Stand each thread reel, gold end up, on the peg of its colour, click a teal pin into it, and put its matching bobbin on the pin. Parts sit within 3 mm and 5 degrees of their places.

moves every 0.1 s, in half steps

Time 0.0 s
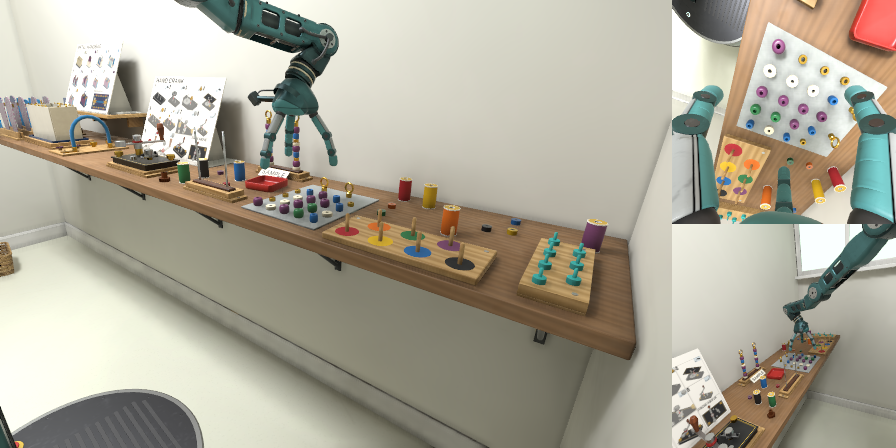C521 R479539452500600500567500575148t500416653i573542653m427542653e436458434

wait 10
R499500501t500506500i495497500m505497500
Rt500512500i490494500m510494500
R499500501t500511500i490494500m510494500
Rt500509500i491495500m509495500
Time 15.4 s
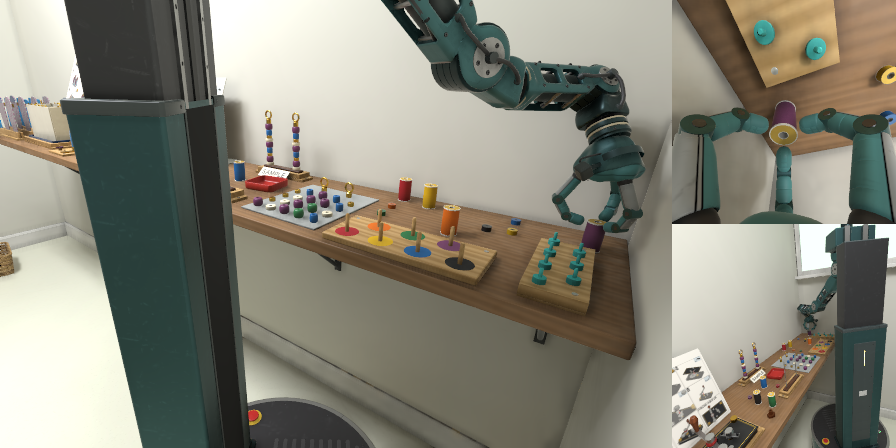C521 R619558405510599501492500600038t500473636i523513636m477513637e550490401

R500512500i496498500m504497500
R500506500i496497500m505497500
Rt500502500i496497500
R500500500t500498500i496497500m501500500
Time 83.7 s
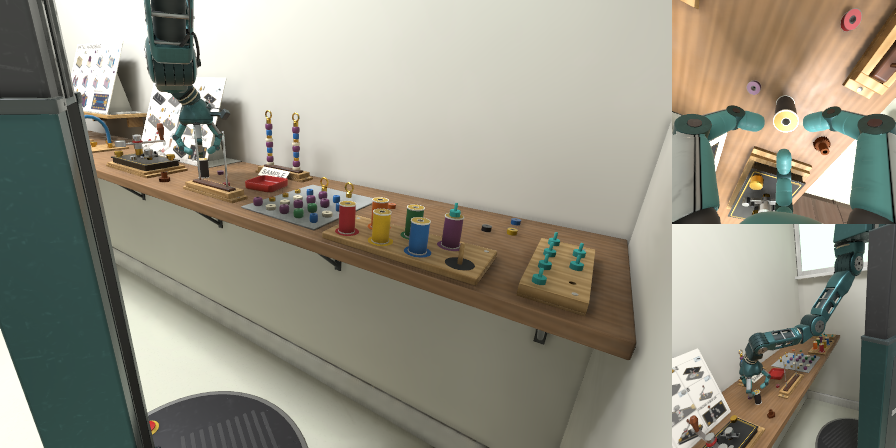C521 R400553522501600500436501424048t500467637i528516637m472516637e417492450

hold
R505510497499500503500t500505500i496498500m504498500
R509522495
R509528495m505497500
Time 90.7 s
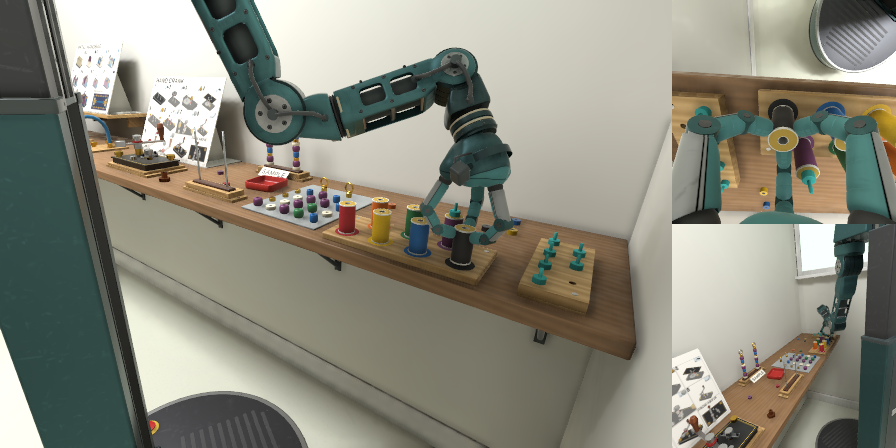C521 R551556381499600500452500588026t500478636i518510636m482511635e478511395

R500510500m511497493
R500502500m511497493
Rm511497493
Rm511497493
Rt500504498i493496496m509498495
Rt500501500i498499499m503499499
R500498500t500499500i501500500m499500500
Rt500499500
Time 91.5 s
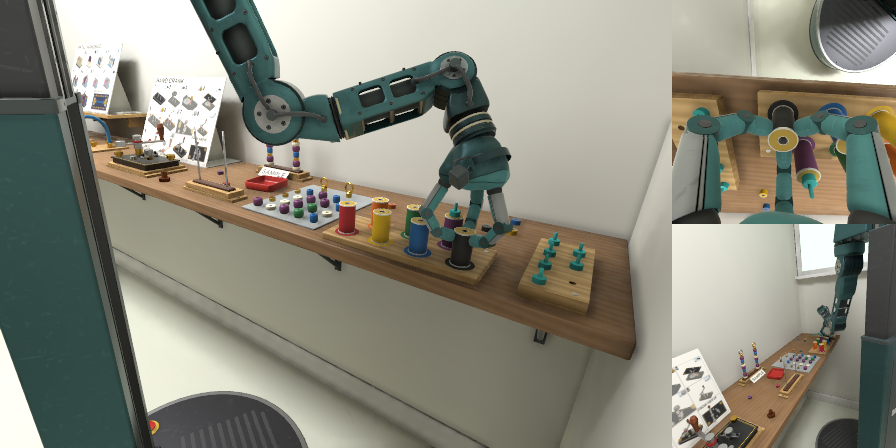C521 R551556381500600500453500588027t500477636i518511636m481511635e478511395

R500498500t500498500i501501500m499501500
R500496500t500497500i502501500m498501500
R500490500t500495500i504502500m496502500
R500478500t500497500i504502500
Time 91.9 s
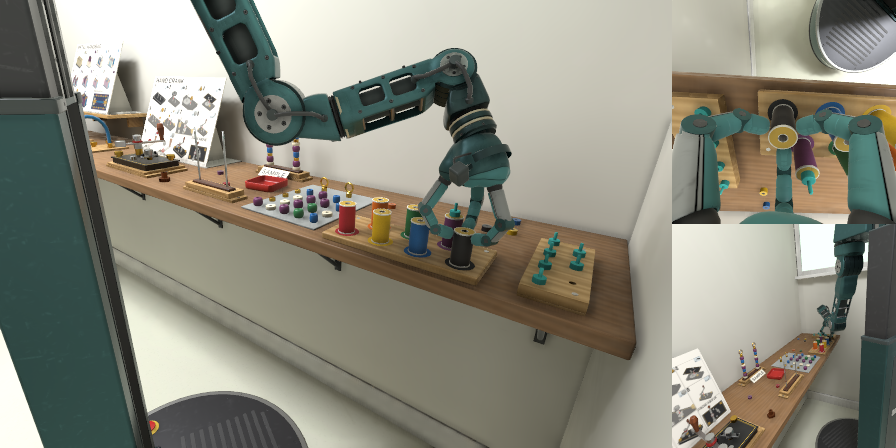C521 R551554381500600500453500588035t500472636i522512636m478513636e478511395

R505468497500496500500
R520470487500488500500i502501500
R540476473500478500500
R560486460500470500500
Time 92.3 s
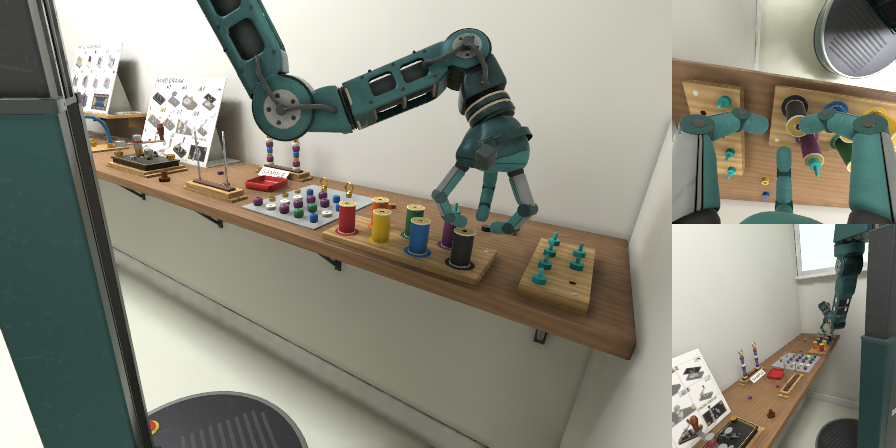C521 R557549377500600500443500582039t500472636i524514637m476514636e482509394

R572496452500464500500
R575502450499462498500
R572508452499464498500
R555520463499470498500
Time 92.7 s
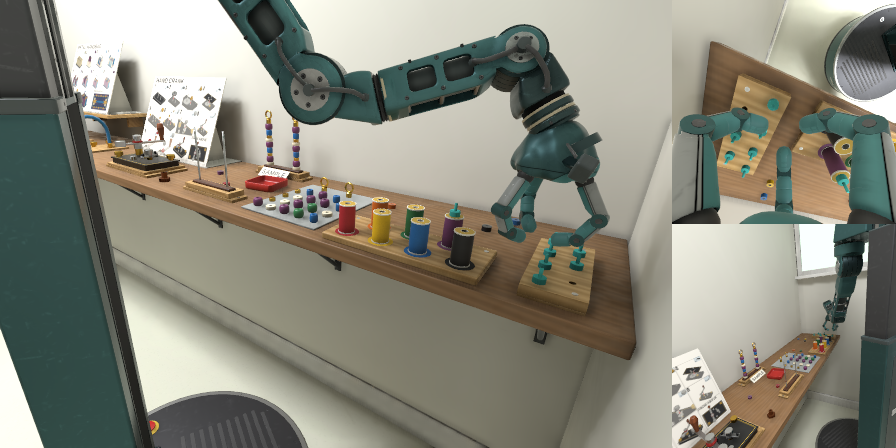C521 R572550367499600500423499564039t500472636i524514637m476514636e493502388

R535532475499478498500m499500501
R517534489499486498500
R505528497
R500518500
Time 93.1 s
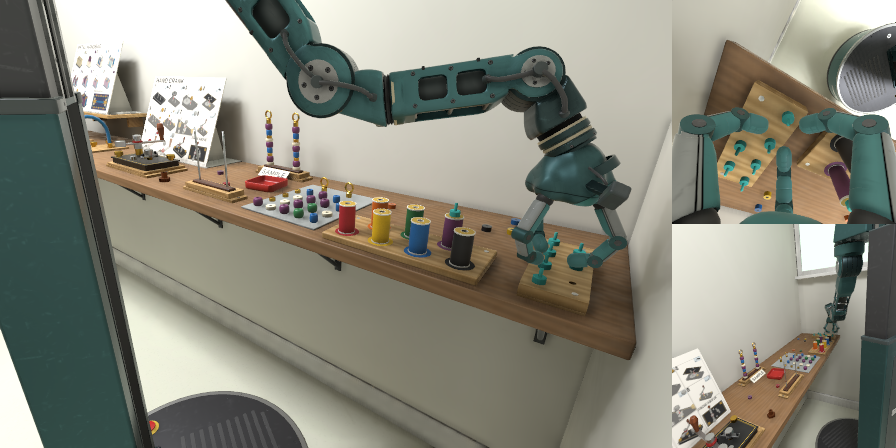C521 R576555365499600499418500557040t500472636i524514637m476514637e496500386

hold
R500502500
hold
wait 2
R496510502t500505501i496497500m505497500
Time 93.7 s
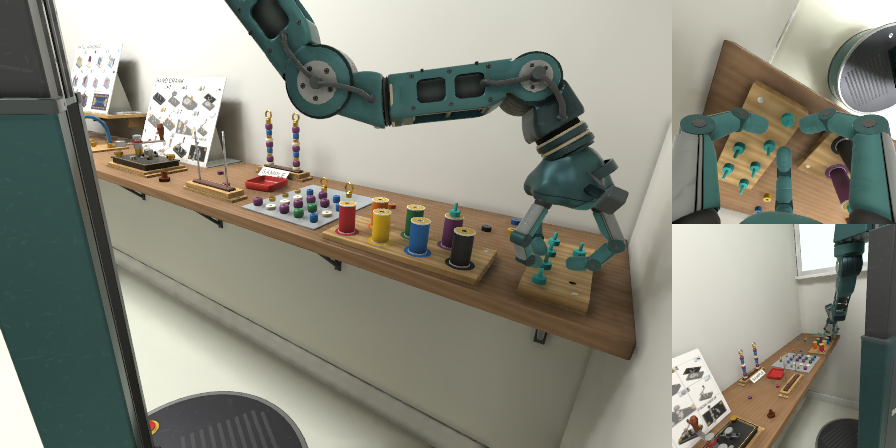C521 R575557365500600499418500557040t500472636i524514637m476514637e496500386

R493520504502500499500
R493528504
R495528503t500500499i499499499m502499499
R496526502t500503498i494497497m506497497
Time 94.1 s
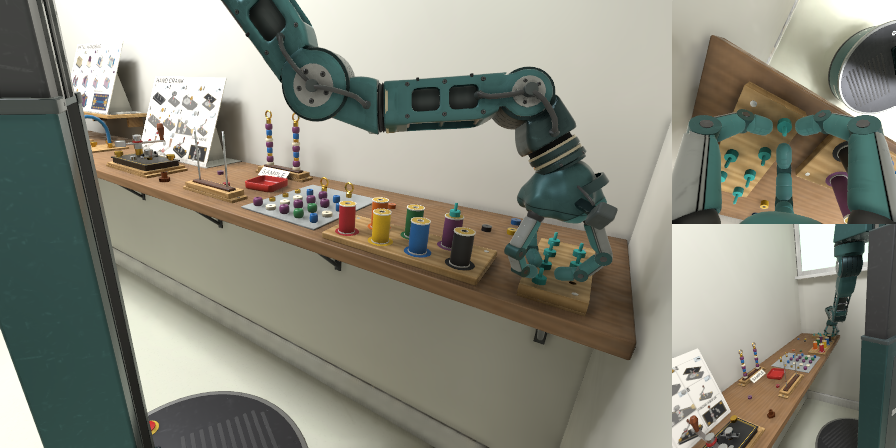C521 R574562365500600500418500557030t500477637i520512636m480511637e495501386

R500518500t500499500i499500500m501500500
Rt500503499i495497498m505497498
R499502498t500501501i501501502m498501502
Rm498501501
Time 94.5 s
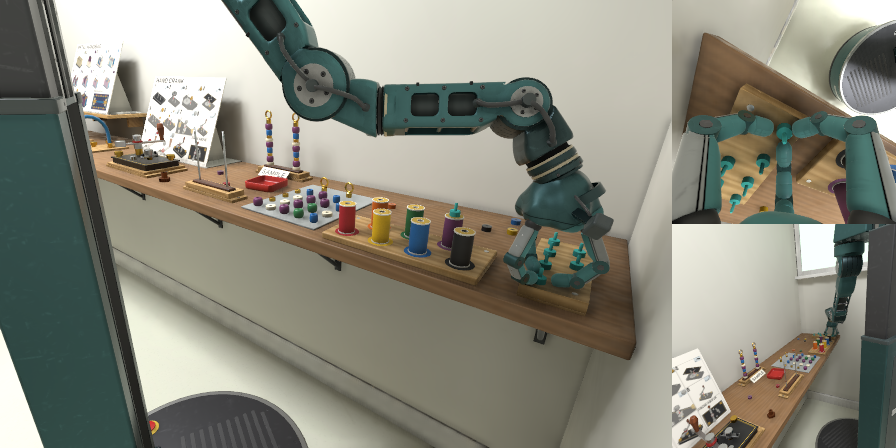C521 R574564365500600500418500557024t500478636i517510635m484509635e495501386

Rt500500501
Rt500502500i498499500m502499500
R500502500t500505500i496497500m504498500
Rt500505500
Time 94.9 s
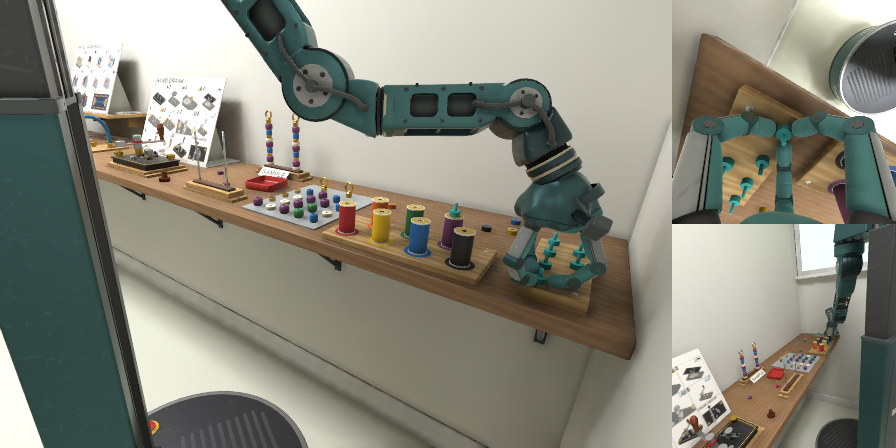C521 R574565365500600500418500557020t500482636i516509637m484509636e495501386

Rt500505500i496498500m504498500
R500500500t500504500i496497500m504497500
Rt500501500i495497500m504497500
R500498500i499499499m501500499
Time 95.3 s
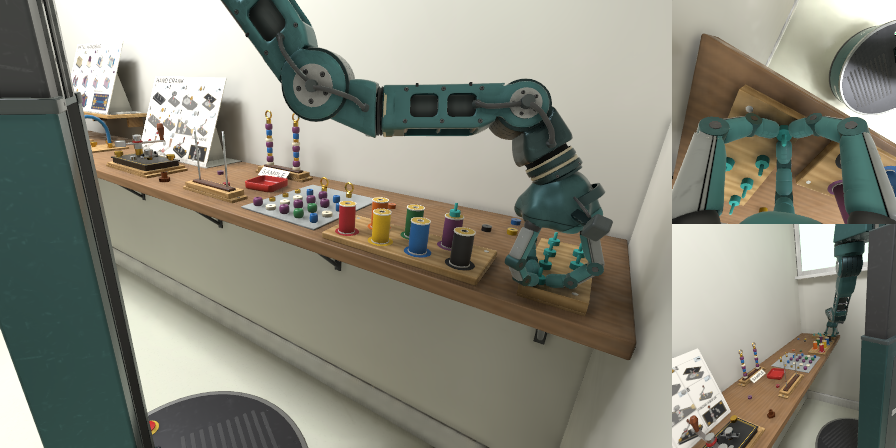C521 R574564365500600500418500557014t500485637i513508637m487508637e495501386

R500486500t500503497i495497496m505497496
R500470500t500507494i490494491m510494491
R495450503500502500500t500509493i487493489m512493490
R487436509t500508495i488493491
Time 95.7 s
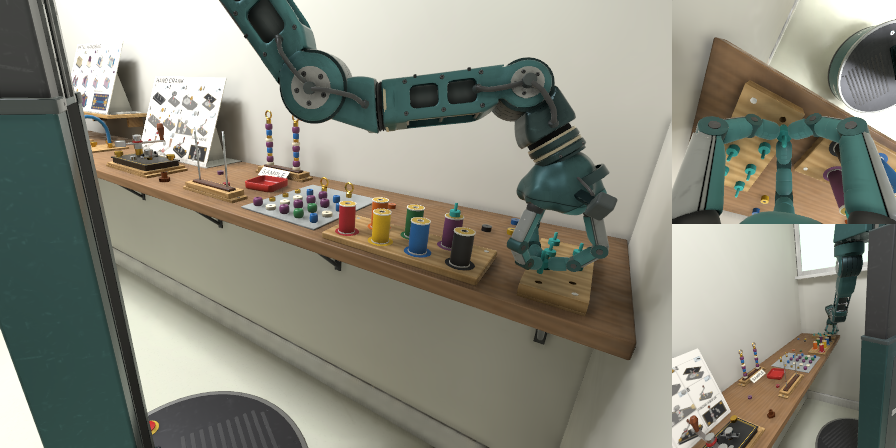C521 R573557366501600500419500558012t500485635i512507636m488507635e494501387

R471428522m511493492
R451432536
R433448548
R423464556
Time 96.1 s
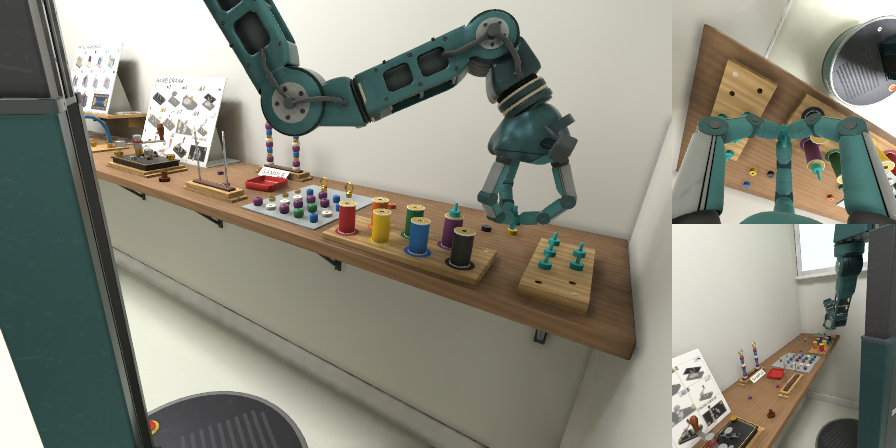C521 R562544374501600500419501558012t500486635i512507636m488507636e486506390

R417478561501502502500
R415490562
R412498561
R412502561
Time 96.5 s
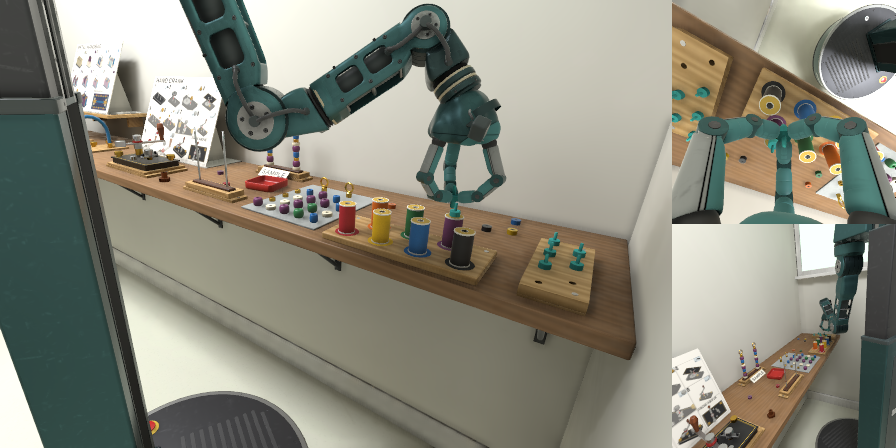C521 R544541387501600500419501559012t500486635i512507636m488507636e472513395

R413502563499502503500
R413502563
R413502563
R415502562
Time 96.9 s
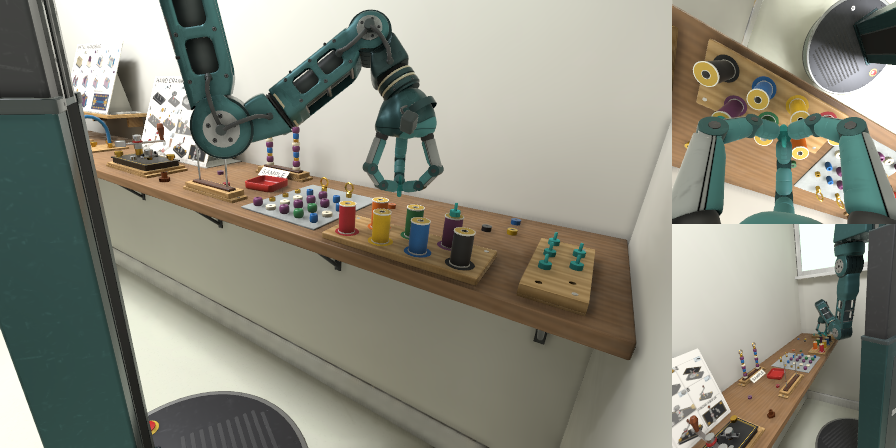C521 R525541400501600499420501559012t500486635i512507636m488507636e457517397

R417502561
R421504556501502502500
R433510548
R448518538
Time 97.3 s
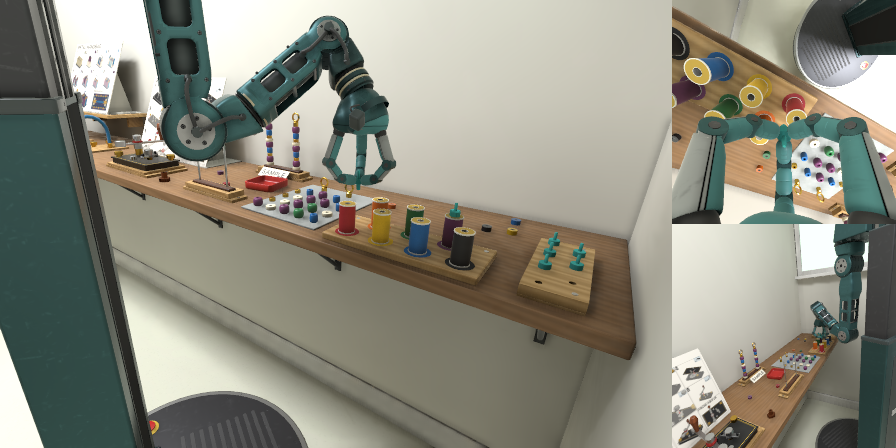C521 R510543411501600499420501560012t500486635i512507636m488507636e445518395

R471522522
R488522508
R498516501
R501510502
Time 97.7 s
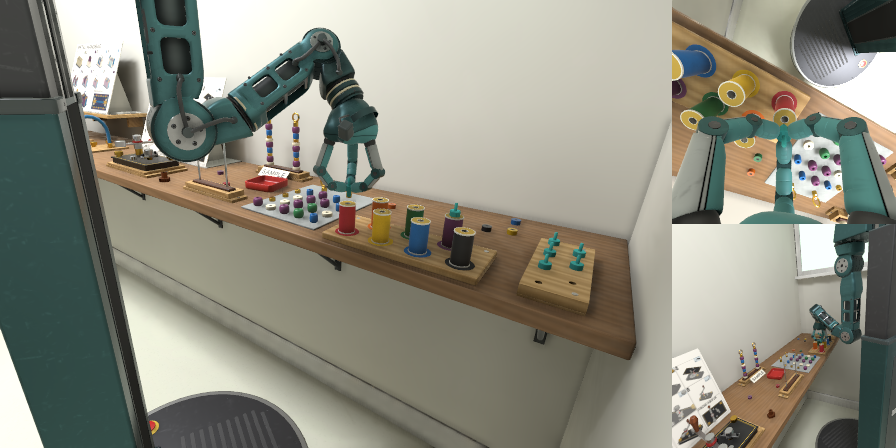C521 R507546413500600499420501560012t500485635i512507636m488507636e442518393

hold
R500502500
hold
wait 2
R499502498
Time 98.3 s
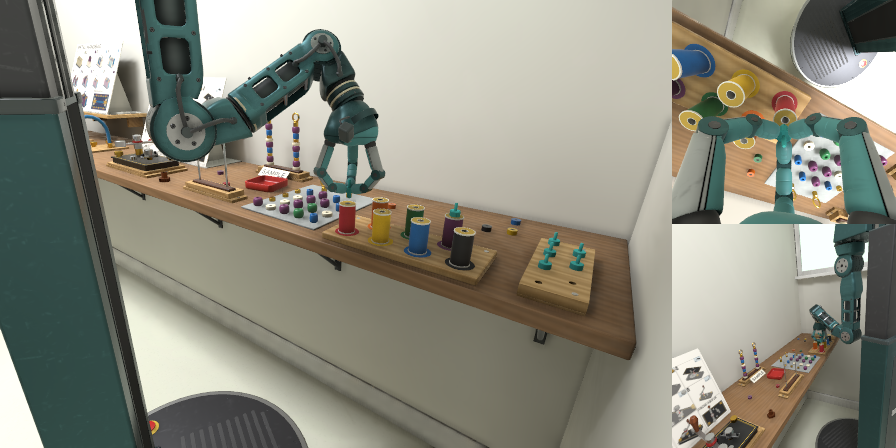C521 R507547413500600500420500560012t500485635i512507636m488507636e442518393

R496506497
R496510497
R497512499i488492490m511492491
R499512498
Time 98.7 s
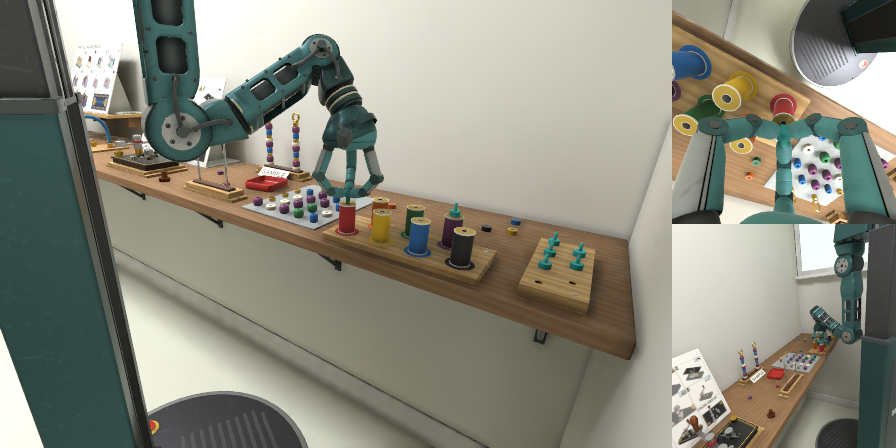C521 R507549412500600500420500560012t500485636i512507636m487507636e440517392

R500510500
R500510500
R500512500
R500514500
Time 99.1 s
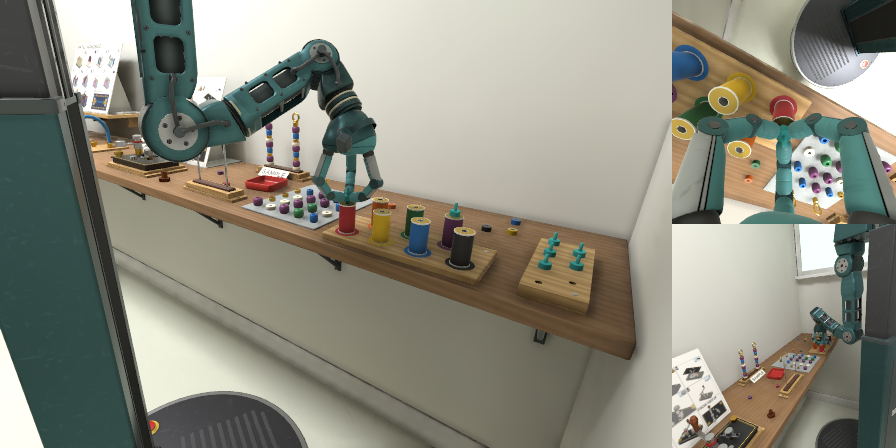C521 R507551412500600500420501560013t500485635i513507636m487507636e439517392

R500514500
R500516500i488492491m511492491
R500518500i488492491m511492491
R500516500i488492491m511492491
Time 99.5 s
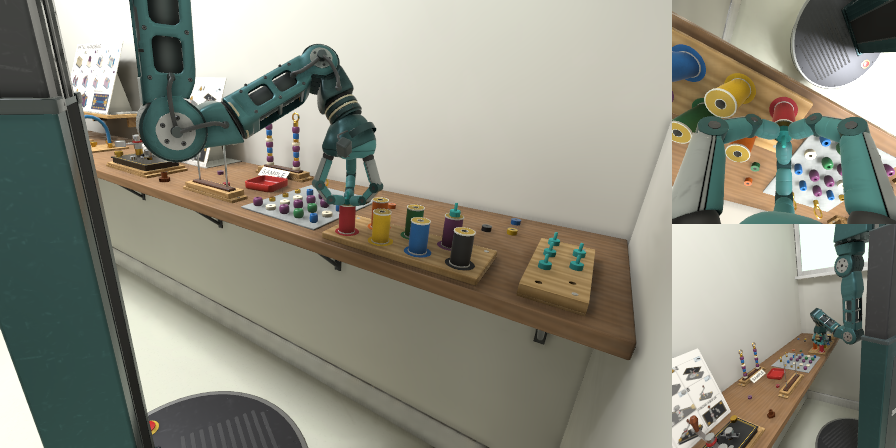C521 R507552412501600500420501560013t500485635i513507636m487507635e439517392

Rt500507496i488492491m511492491
R500510500i488492491m511492492
R500506500i488492491m511492492
R500502500i488492491m511492492
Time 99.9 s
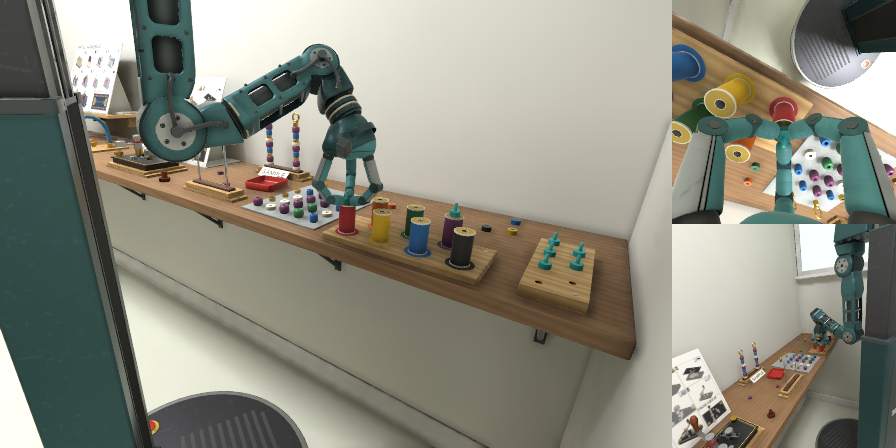C521 R507553412500600500420500560013t500485635i513507635m487507635e439517392

R500496500i488492491m511492492
R500494500i488492491m511492492
Ri488492491m511492491
Ri488492491m511492491
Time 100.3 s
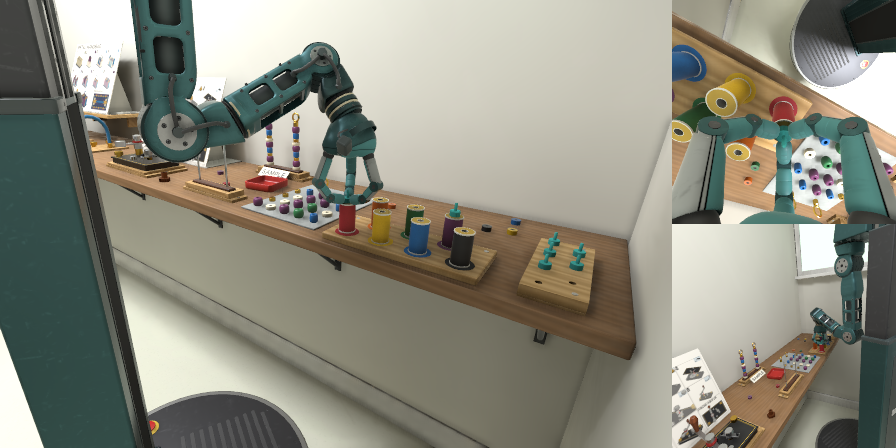C521 R507552412500600500420500560013t500485635i513507636m487507636e439517392

Ri488492491m511492491
Ri488492491m511492491
Rt500505498i493495495m507495495
R500504500t500501499i499499499m501499499
Rt500499500i501500500m499500500
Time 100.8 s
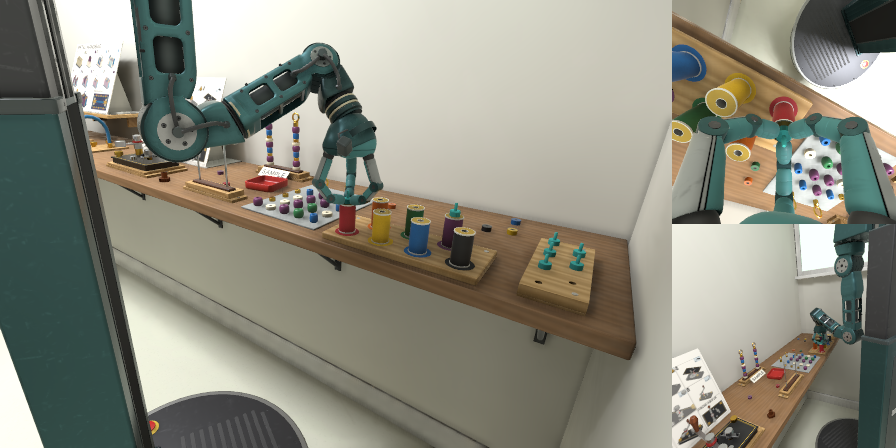C521 R507552412500600500420500560014t500485636i513507636m487507636e439517392

Rt500498500i501501500m499501500
R500494500t500498500i502501500m498501500
R500480500t500497500i502501500m498501500
R508466498t500495500i505503500m496502500
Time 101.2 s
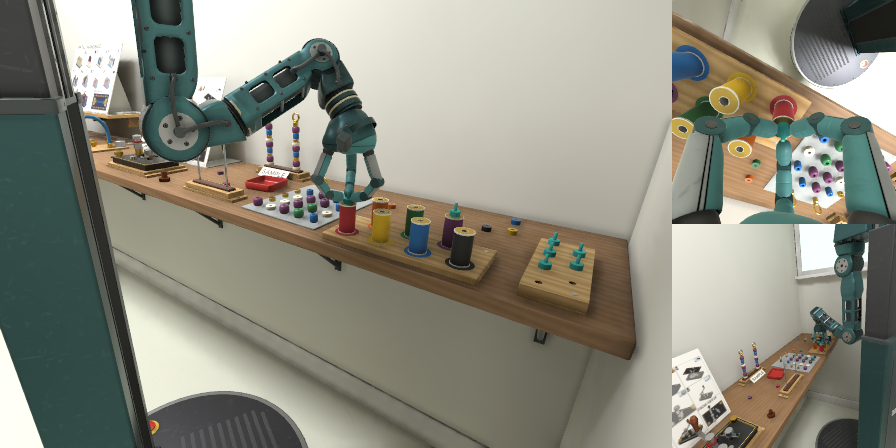C521 R507549412500600500420500560019t500482636i515509636m485509636e439517392

R524460490i504502500m496502500
R545466479
R573480467
R591494458500498500500
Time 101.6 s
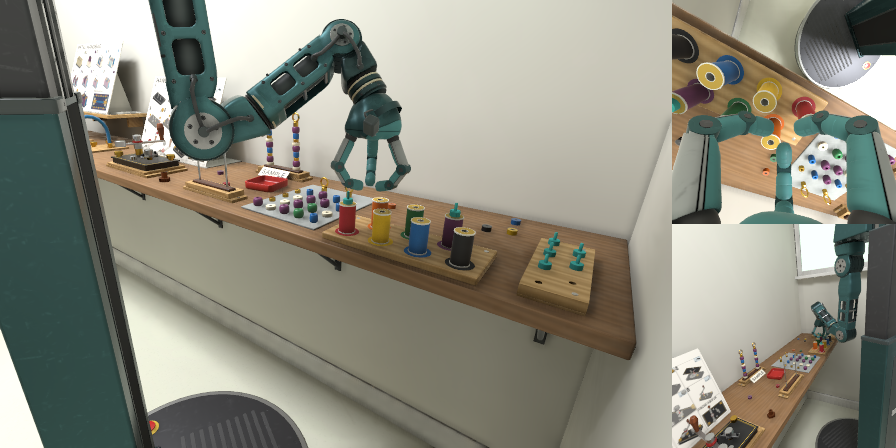C521 R519544407500600500420500560026t500478636i518511636m482511636e448517396

R600500453
R600500453
R598498454499498498500
R598500454
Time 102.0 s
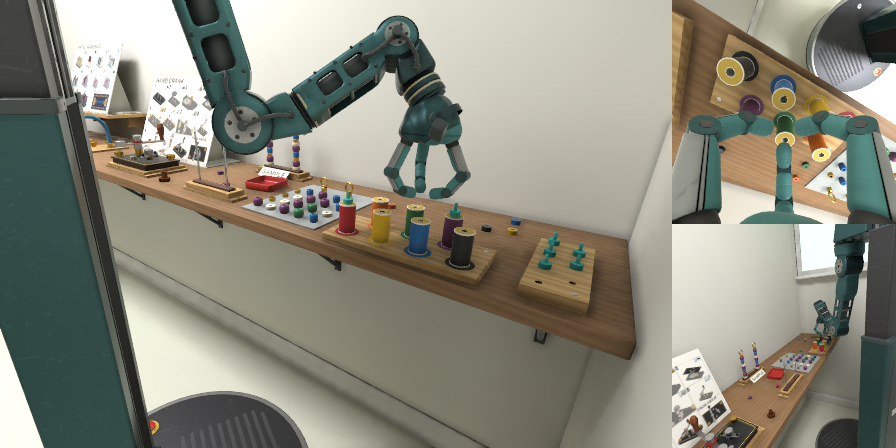C521 R540543397500600500419500559027t500478636i519511636m481511636e465515398

R600500453
R600500455
R600502455499498498500
R600508453
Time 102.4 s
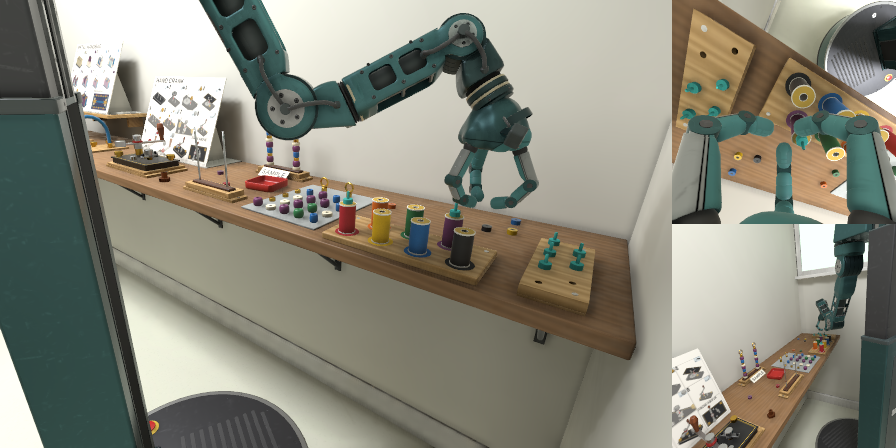C521 R561544386499600500419500558027t500478636i519511636m481511636e482509396

R598516454
R592528459
R581546465501498497500
R563562474
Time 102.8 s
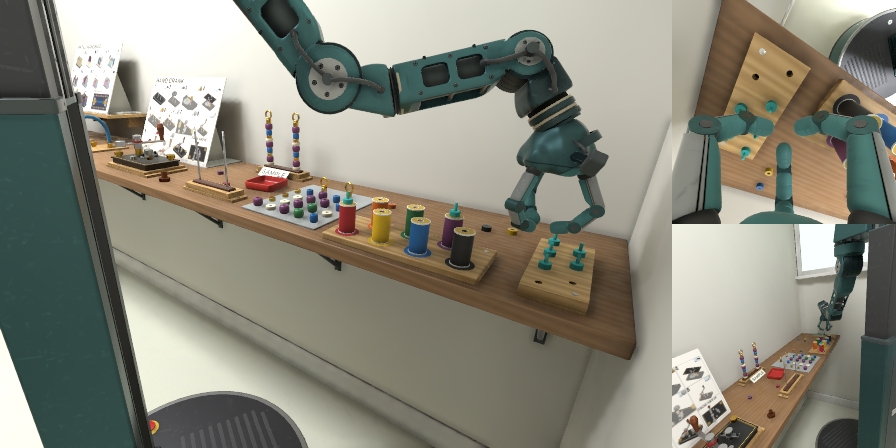C521 R579551378499600500418499558027t500478636i519511636m481511636e498499392

R536568486
R512562496
R501550502
R499532503
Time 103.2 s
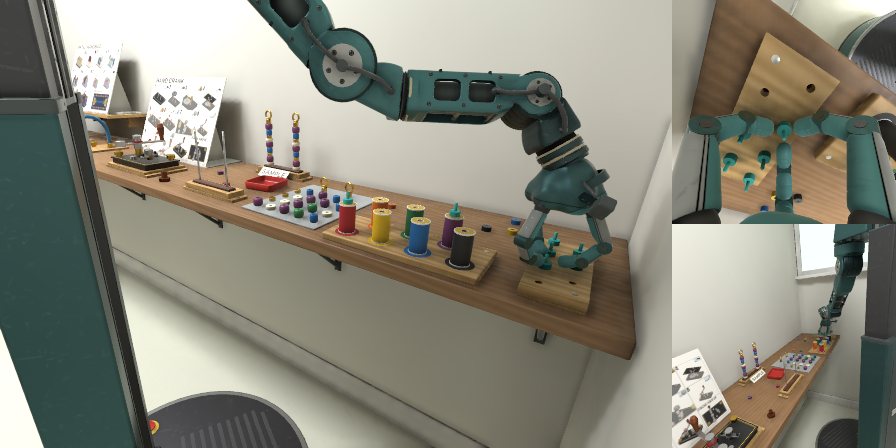C521 R582563376500600500418500558027t500478636i519511636m481511636e503495391

R499516503
hold
hold
hold
R501502502t500505500i496498500m503498500
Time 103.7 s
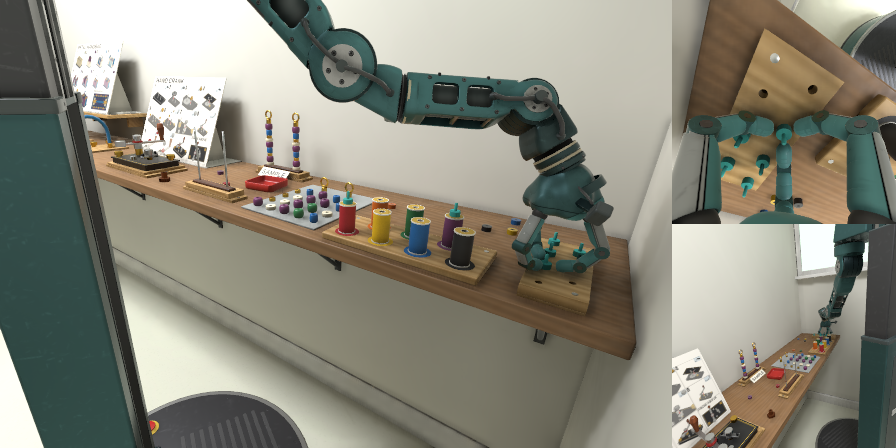C521 R582564377500600500418500558027t500478636i519511636m481511636e503495391

R501504502m504498500
Ri496498500
Rt500504500i496498500m504498500
Ri496498500m504498500
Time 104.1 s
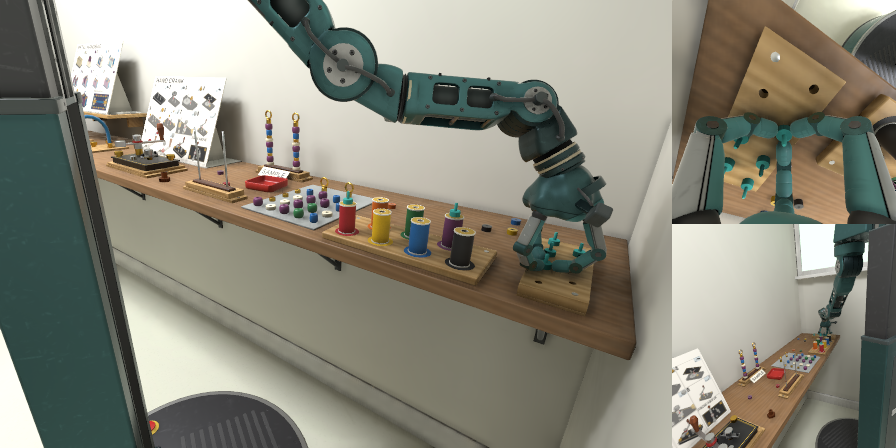C521 R582565377500600500418500558017t500483636i515508636m485509636e503494391

Rt500503500i498499500m504498500
Rt500498500i500500499m502499500
R498498501t500502498i495497496m504498497
R498484501t500506496i491495493m507496494
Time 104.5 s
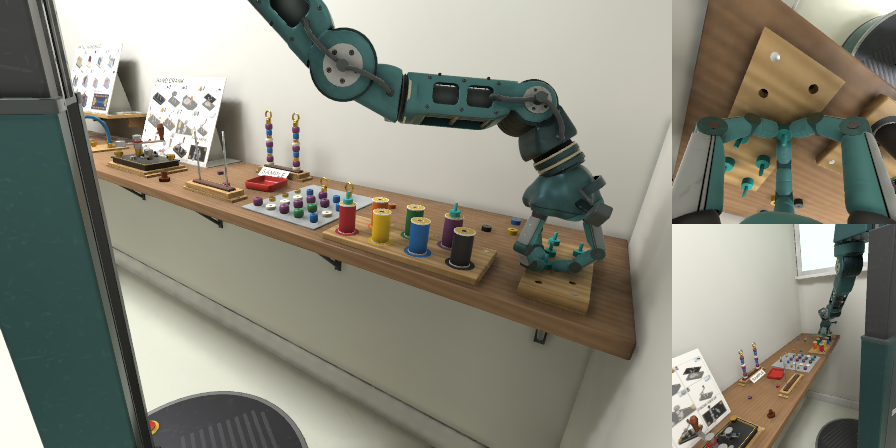C521 R582564377500600500418500558015t500484636i514508636m487507636e503495391

R498466501t500507496i490494494m508495494
R497446504500498500500i492495495m507496495
R489430510
R471422522500496500500i491495494m508495494
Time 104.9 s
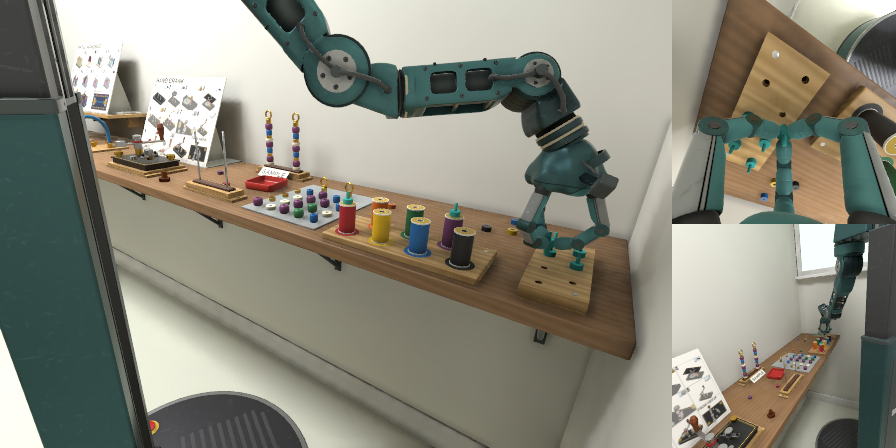C521 R581554378501600500418501557012t500485635i513507636m488507635e500497392

R452422534500494500500t500507496i490494493m509495494
R433438548499494503500t500508495i489493492m510494492
R419456557499494503500
R411476564
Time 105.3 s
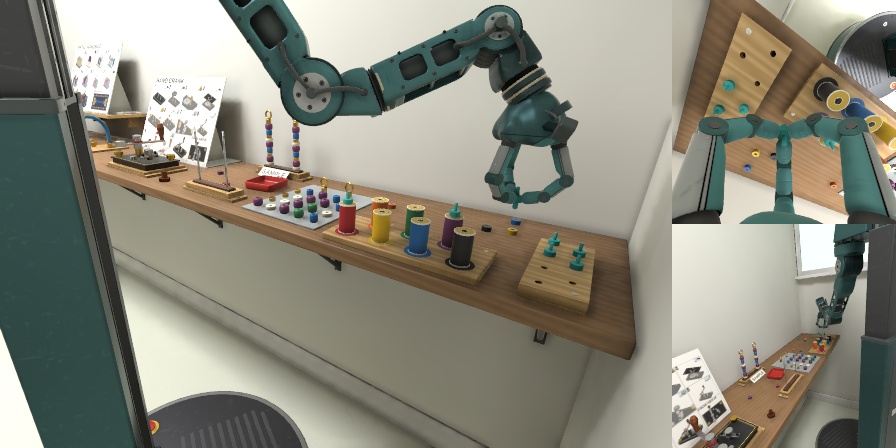C521 R568540387501600499415501553012t500486635i512507636m488507635e490504396

R410488565501496502500
R411496566501494502500
R410500565499494503500
R408502566500494504500
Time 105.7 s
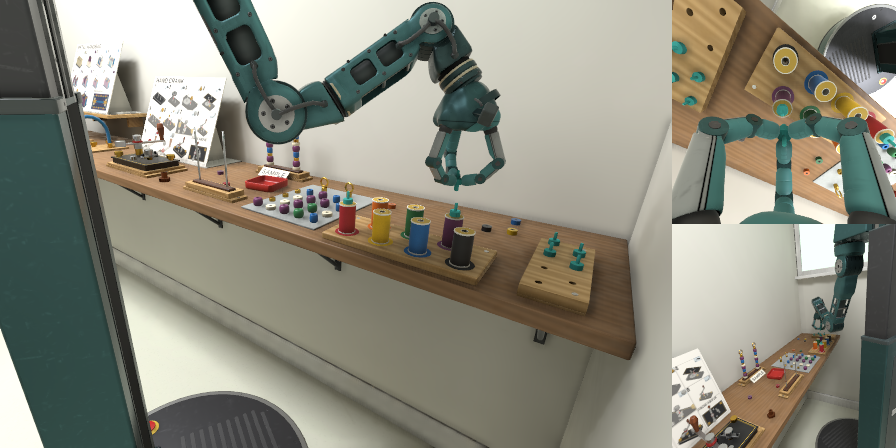C521 R549538401501600499413502550012t500486635i512507636m488507635e475512400

R408504566501494502500
R411504566501496502500
R415508562501496502500
R431522549501496502500
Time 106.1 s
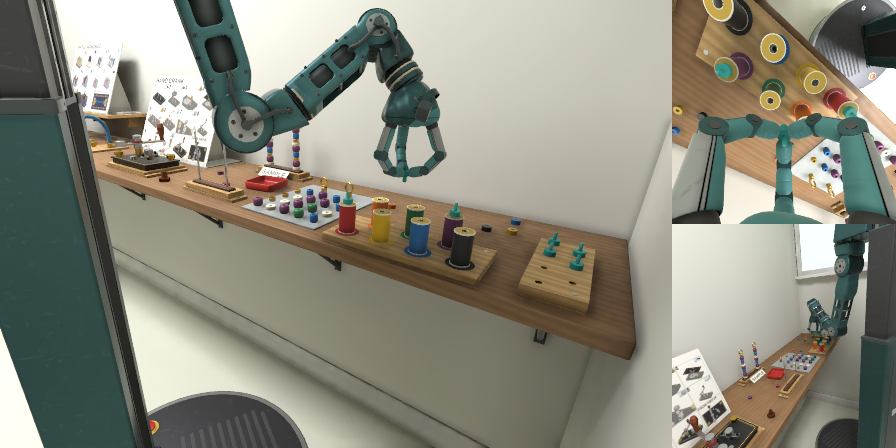C521 R532539413501600499412501547012t500486635i512507636m488507635e461516402

R449534536501496502500
R473534521t500507495i491494493m509494493
R490528507t500505497i493495495m507495495
R499518503i493495495
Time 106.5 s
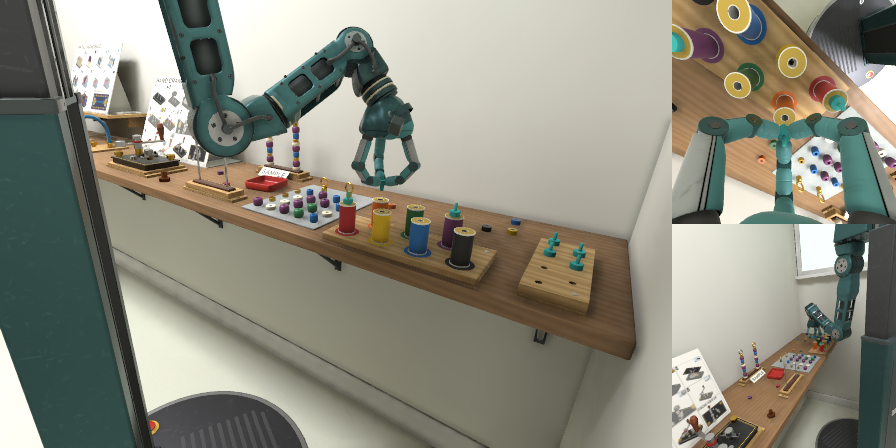C521 R523545419501600499411501545012t500486635i512507636m488507635e454517400

R500510500i493495495m507495495
Ri493495495m507495495
R500502500
hold
hold
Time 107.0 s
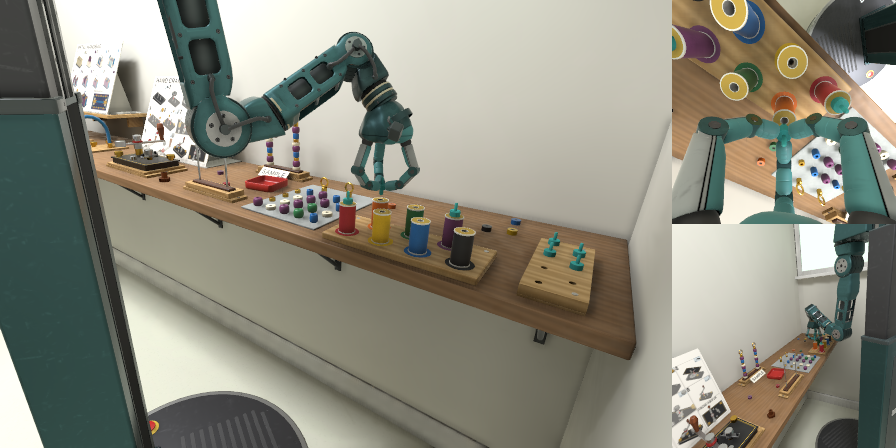C521 R523547420500600500411501545012t500485636i513507636m488507636e454517400

Ri492494494
Ri492494494
Ri492494494
R499504498i492494494m507495494
R499510498i492494494m507495494
R499512498t500506496i492494494m507495494
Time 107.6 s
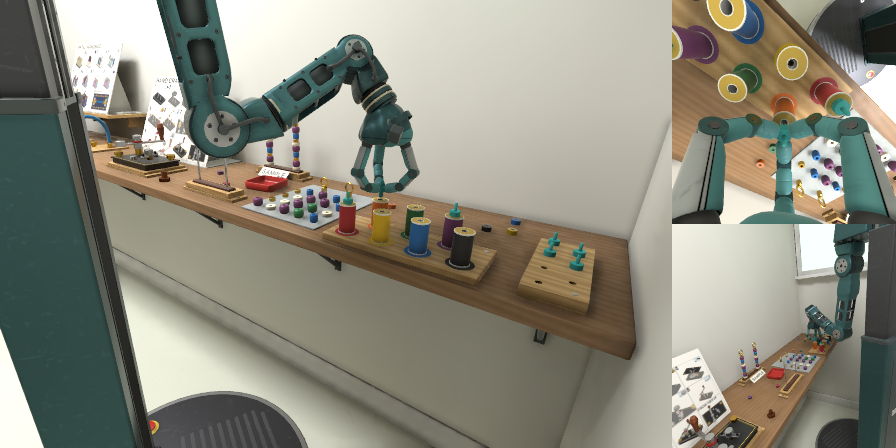C521 R523548419500600500411501545013t500485636i513507636m488507636e453517399

R500510500i492494494m507495494
R500510500i492494494m507495494
R500510500i492494494m507495494
R500512500i492494494m507495494
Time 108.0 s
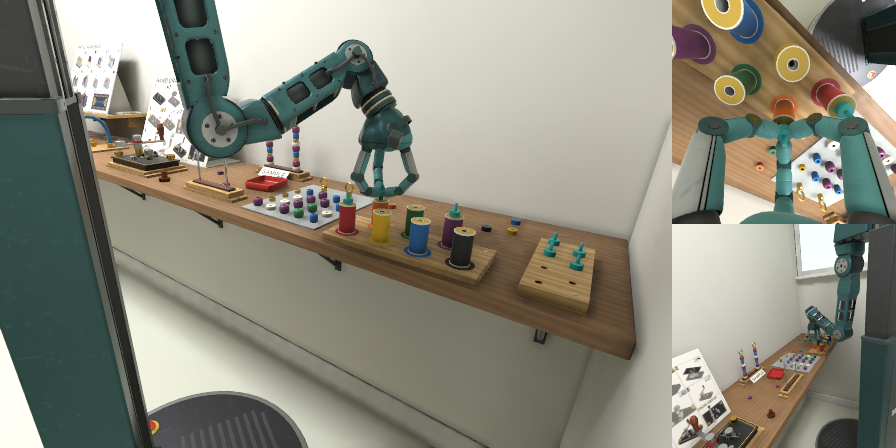C521 R523550419501600500411501545013t500485636i513507636m488507635e452517399

R500512500i492493494m508495494
R500514500t500507495i490493493m509494493
R500514500t500508495i489492492m510493493
R500516500i489492492m511493492
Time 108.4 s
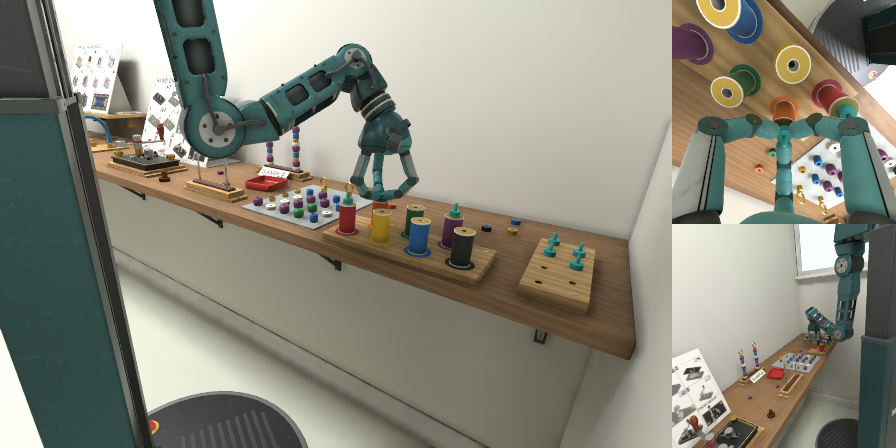C521 R523552419501600500411501545013t500485635i513508636m488507635e452517399

R500518500t500508495i489492492m511493492
R500516500i489492492m511493492
Ri489492492m511493492
R500506500i489492492m511493492
R500502500i489492492m511493492
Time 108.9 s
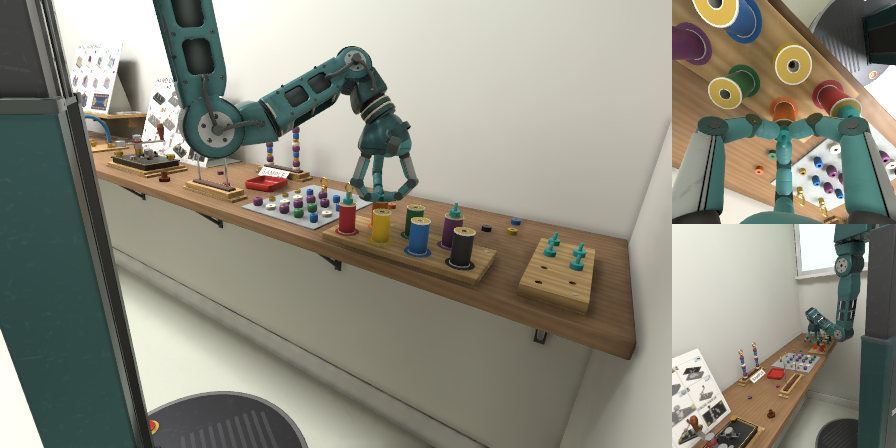C521 R523552419501600500411501545013t500485635i513508636m488507635e452517399

R500498500i489492492m511493492
R500494500i489491492m511493492
R500494500t500507495i491492493m509494493
Rt500505497i492493495m507495495
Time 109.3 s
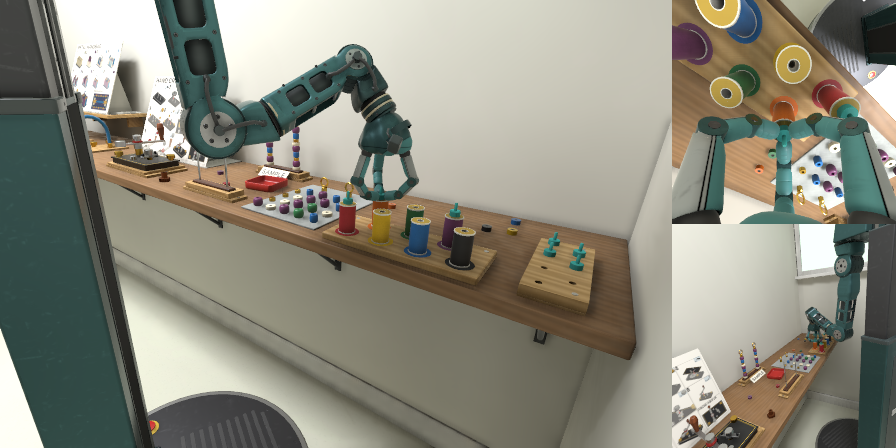C521 R523552419500600500411500545013t500485635i513507636m488507635e452517399

Ri492493495m507495495
Ri492493494m507495495
Ri493493494m507495495
Rt500504497i494495495m505496496
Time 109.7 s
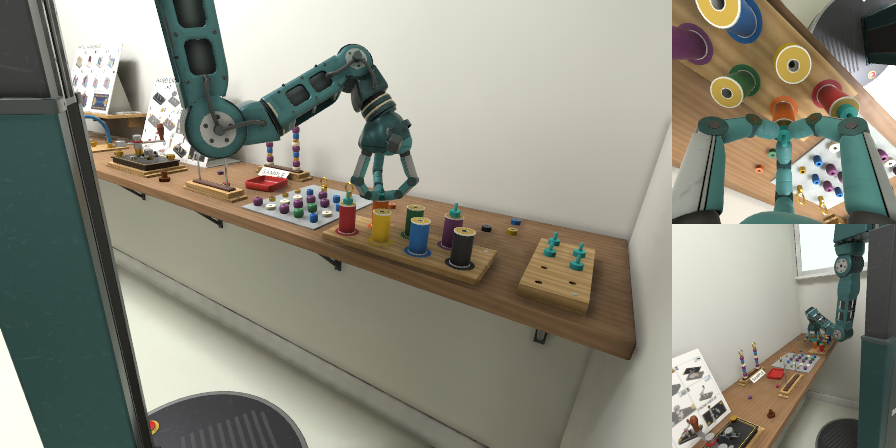C521 R523552419500600500411501545013t500485636i513507636m488507636e452517399

R500502500t500501499i498498499m502499499
R500506500t500499500i501500500m499500500
Rt500499500i501501500m499501500
R500500500t500498500i502501500m498501500
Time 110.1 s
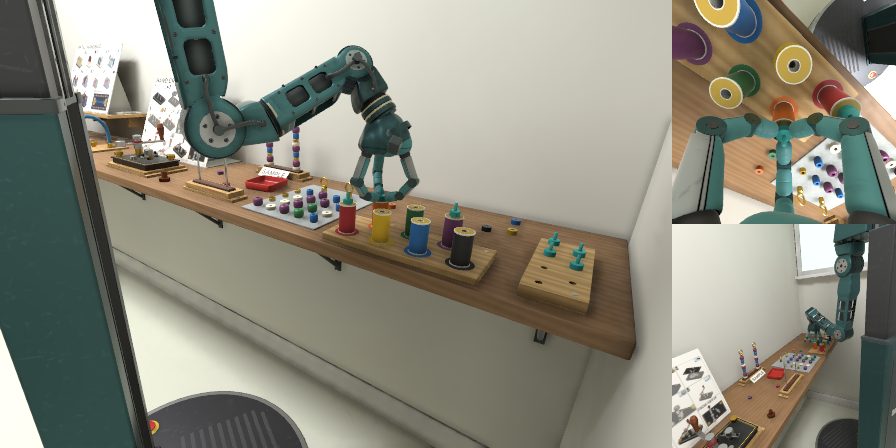C521 R523552419501600500411501545015t500484636i514508636m487508636e452517399

R500486500t500497500i502501500m498501500
R501472502t500494500i506503500m495503500
R505462513t500490500i509505500m491505500
R509460531
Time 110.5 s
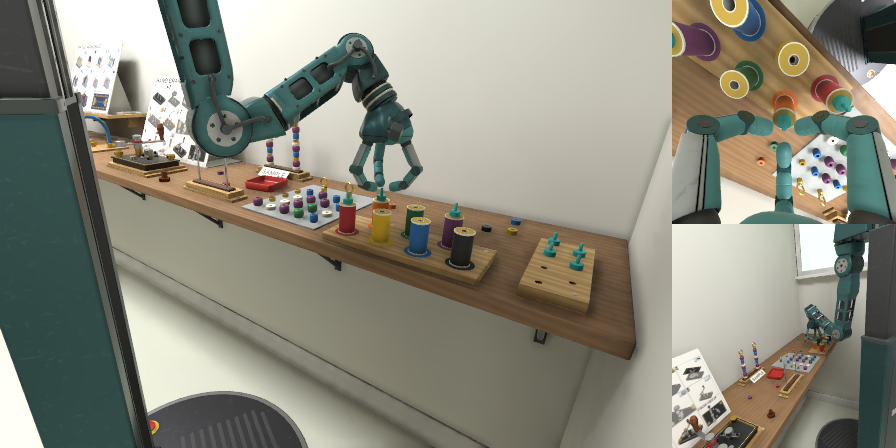C521 R523546421501600500411501545030t500476636i520512636m481511636e454517400

R519472558498498501500
R525490579t500499501m497502501
R528502594501498502500t500500501
R530510597
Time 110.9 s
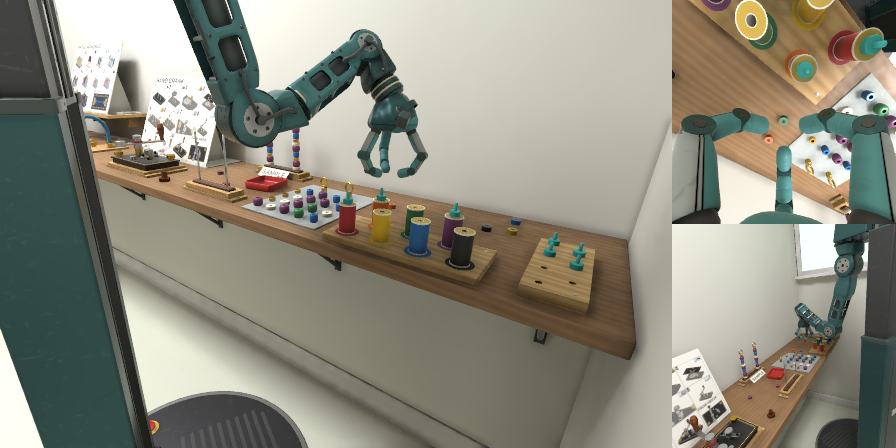C521 R529544438500600499410500544038t500473637i524514637m476514637e464514409

R529518595502498499500
R528528589
R523546576500498500500
R519558558
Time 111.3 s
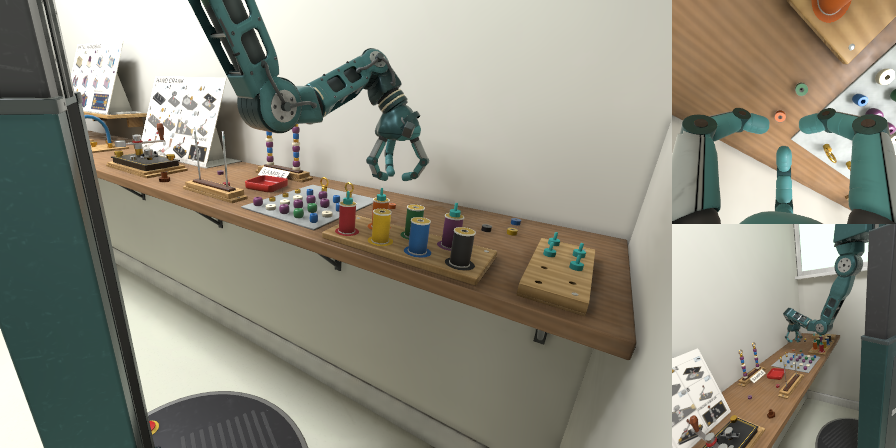C521 R534550454500600499410500543038t500473637i524514637m476514637e471510419

R511562535502498499500
R504556516
R502544504
R500530500
